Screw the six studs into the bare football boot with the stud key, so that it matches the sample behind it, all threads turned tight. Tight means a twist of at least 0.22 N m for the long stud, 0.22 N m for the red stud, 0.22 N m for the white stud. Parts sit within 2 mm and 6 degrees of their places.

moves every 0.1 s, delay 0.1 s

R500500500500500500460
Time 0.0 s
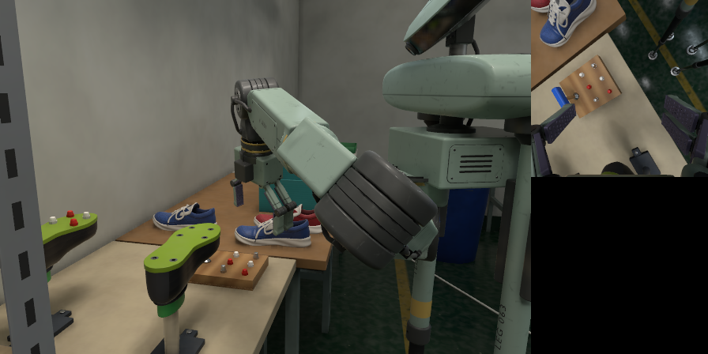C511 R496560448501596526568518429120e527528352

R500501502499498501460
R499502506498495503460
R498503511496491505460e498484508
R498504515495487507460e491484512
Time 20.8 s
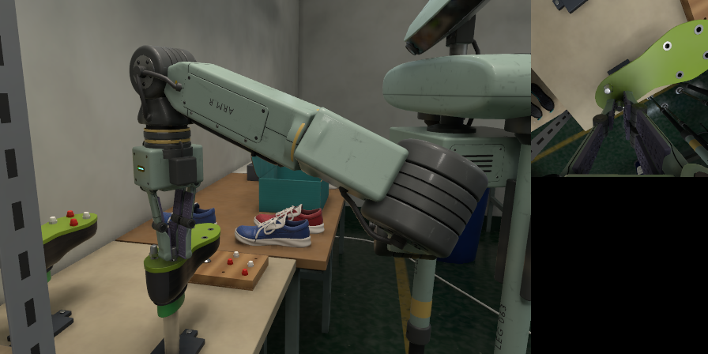C511 R465553391500600500578500562012e538525349

R499502499500555500500e500500500
R499502500500553500500e501498500
R499502500500554500500e499501500
R499502500500555500500e501499500
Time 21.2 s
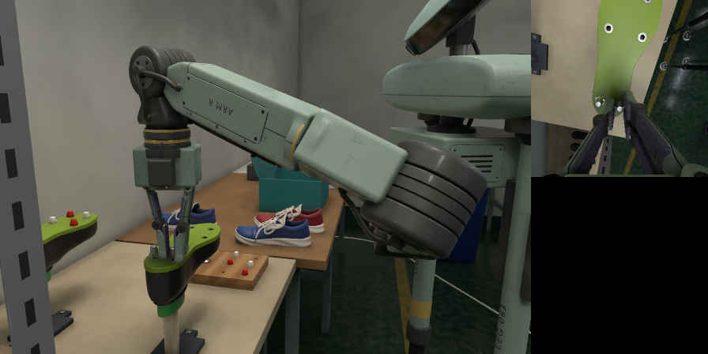C511 R465553391500600500599500489012e538524349

R499502500500553500500e498504499
R499502500500552501500e500500500
R498502500500536501500
R498502500500516500500
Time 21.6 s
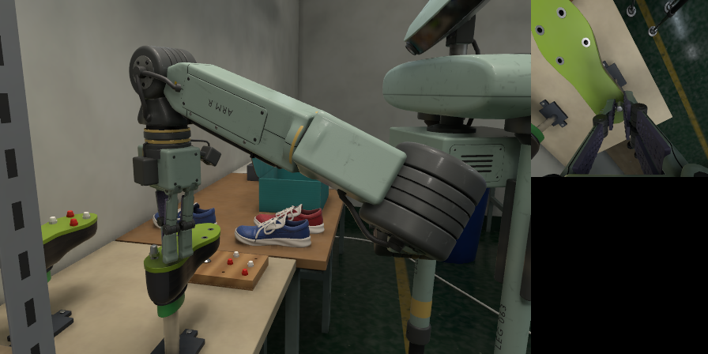C511 R465553391500600500563500422012e538525349

R498502500500504500500
hold
R500500500500500500500
hold
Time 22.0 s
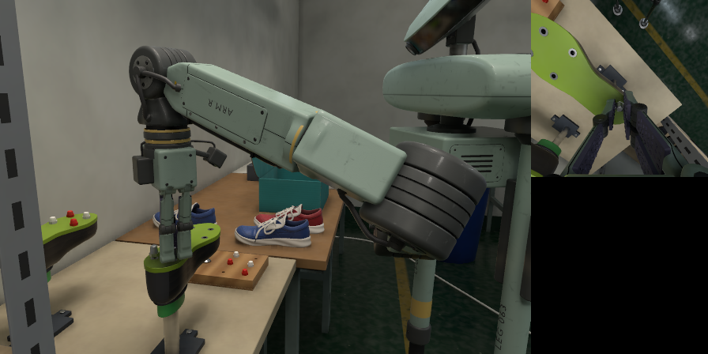C511 R465553391500600500551500414012e538525349

hold
hold
R499500500500500500510
R499500500500500500509
hold
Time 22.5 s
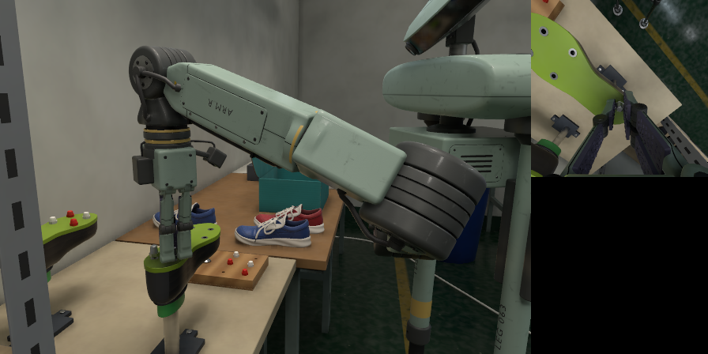C511 R465553391501600500551500414013e538525349

hold
hold
R500496500
R500488500500499501500
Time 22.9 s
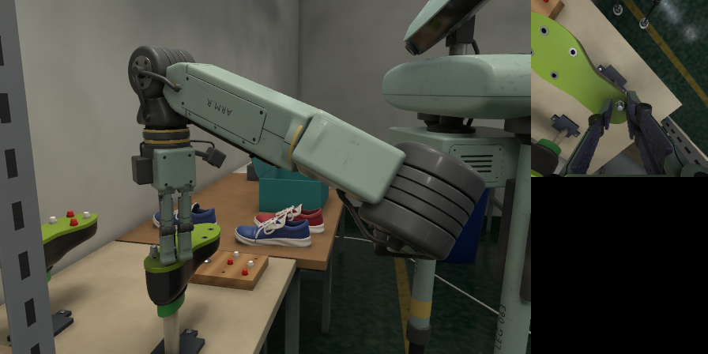C511 R465553391500600500551500414021e538525349

R501481507499495504500
R505478518498490508500
R509481529498487510500
R511487536499486511500
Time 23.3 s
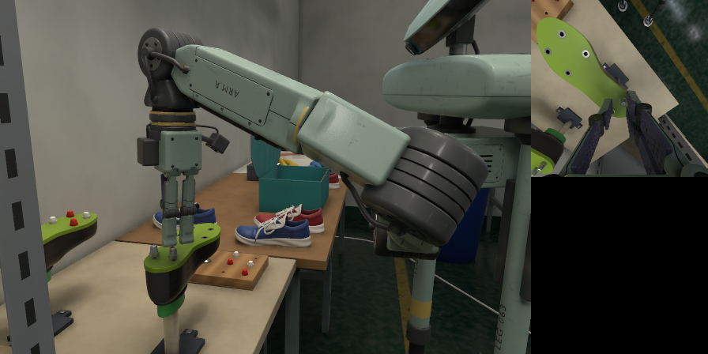C511 R466547395495600499557502418021e539520350

R512494539501485510500
R513498542503485510500e502493504
R513501542505485509500e495499502
R513504544507485508500e487504501
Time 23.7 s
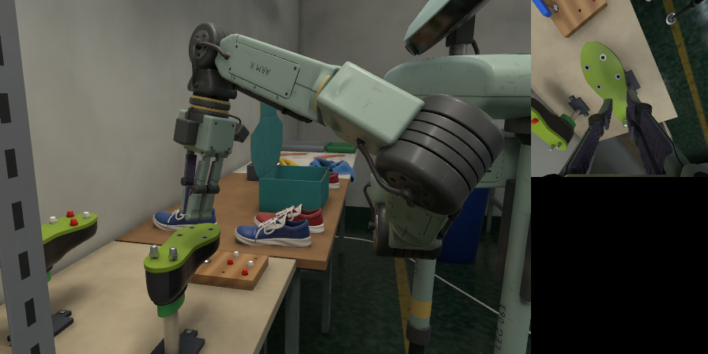C511 R471543411480598496573512432021e543514353

R514506545508485506500e484502503
R514508545509485504500e478504505
R514510544510485502500e473506507
R514513544511485500500e468508510
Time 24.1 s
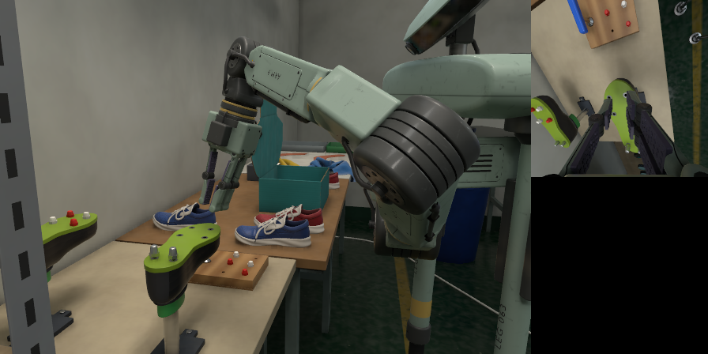C511 R477545430471596500584526452021e536514355

R514515544511484498500e463509513
R514518543510484496500e462508516
R514522540508485495500e462509519
R513526539507485493500e458513523
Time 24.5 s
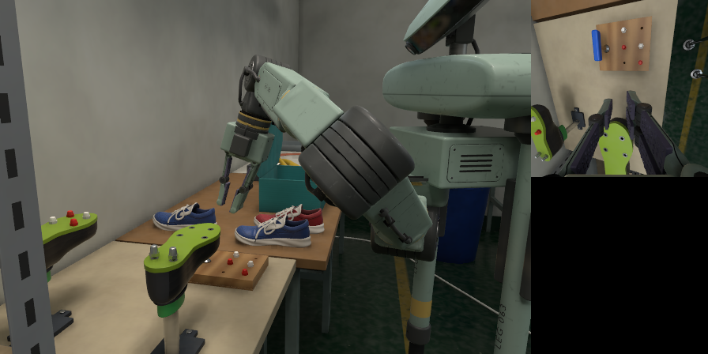C511 R482551448471596507593529477021e522517360

R511528534505485491500e463510523
R511531531503485490500e464512525
R510533525501485490500e468513524
R508536520500485490500e476509521
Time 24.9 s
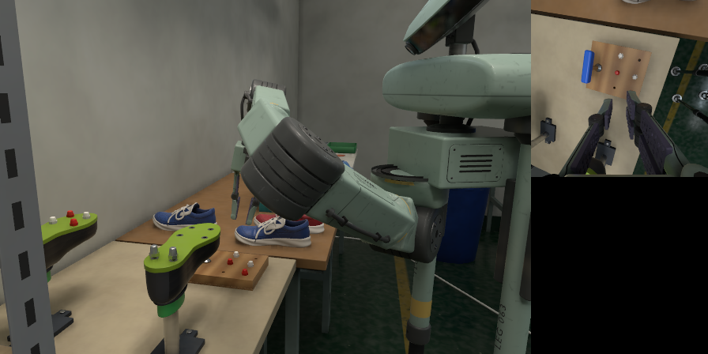C511 R487563463481598508598519500021e505521370

R505536514498486490500e482506517
R504536509497487490500e479517516
R502530505497490492500e481523511
R501523502498493495500e489516506
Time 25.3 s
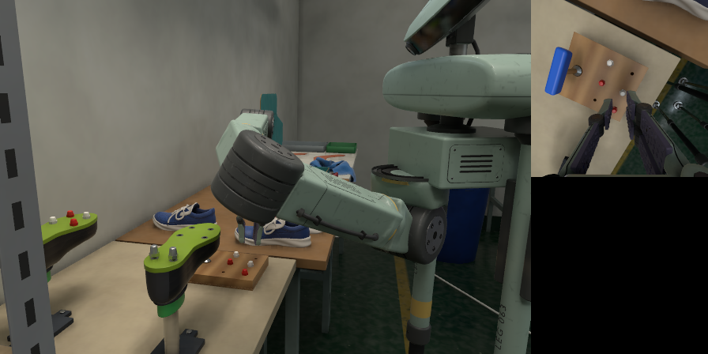C511 R490579470495600502598504521021e495526379

R501514500499496498500
hold
R500500500500500500500
R499500500
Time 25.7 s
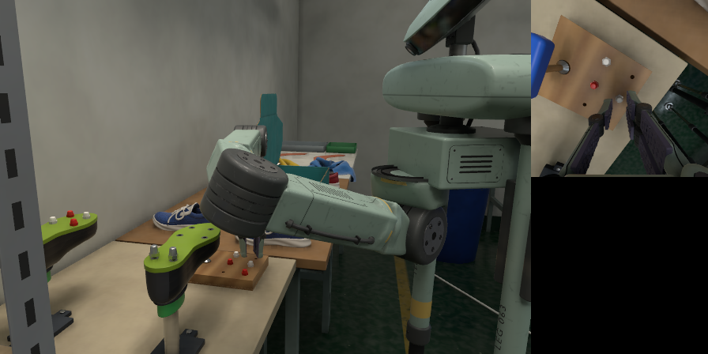C511 R490586471500600500596500527021e492531380

hold
R500505500
R500513500
R500516500
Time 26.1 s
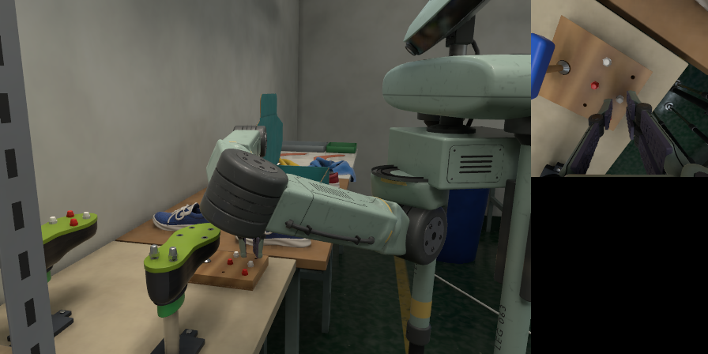C511 R490586471500600500596500527021e492531380

R500514500
R500508500
hold
hold
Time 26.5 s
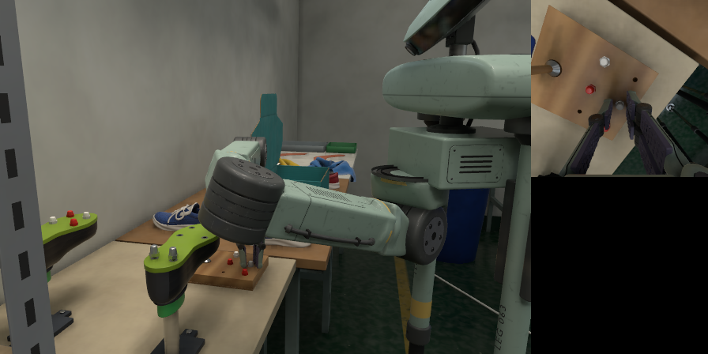C511 R490592471500600500596500527021e491533380

R500500500500500500487
hold
hold
hold
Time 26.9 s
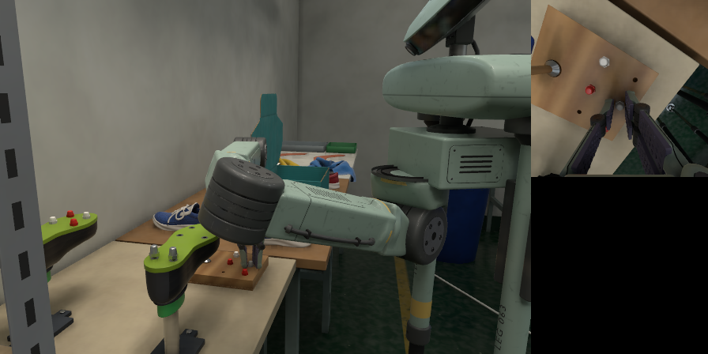C511 R490592471500600500596500527014e491533380

hold
hold
hold
R500495500
R500487500501499501500
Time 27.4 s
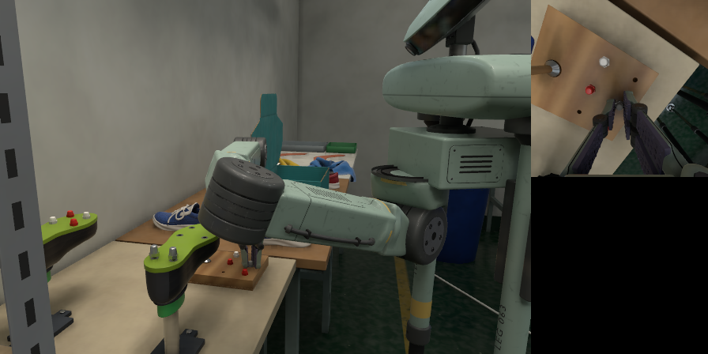C511 R490592471500600500596500527012e491533380

R499477499502495504500
R498469498504490507500
R497464495506487509500
R495462492507486509500
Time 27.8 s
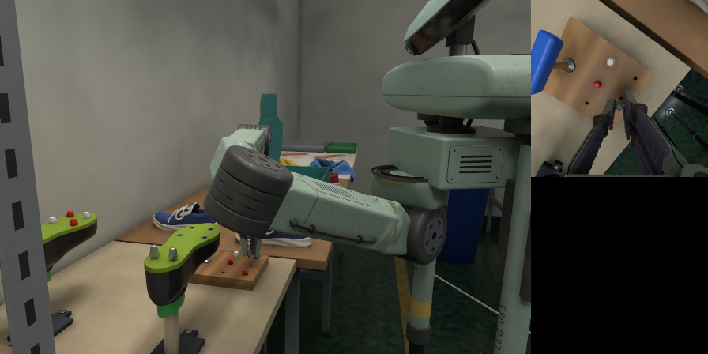C511 R490583470494600503594505534012e495528378

R492463487507486509500
R489465483506486508500
R486465477505484507500
R484466472504483506500e525495480
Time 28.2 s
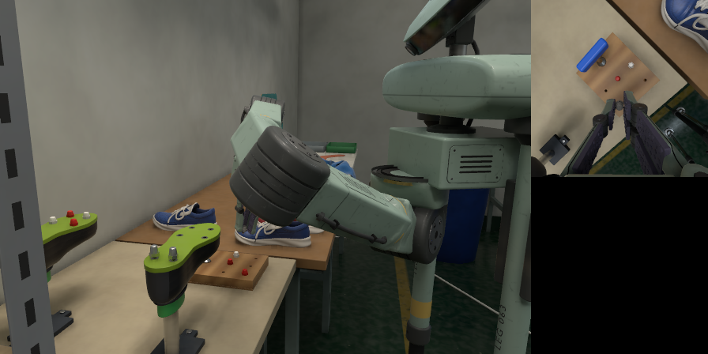C511 R487568465480597510584512553012e505523370

R482470468503483504500
R479474464502483502500
R478477461500482500500
R479481461500482498500
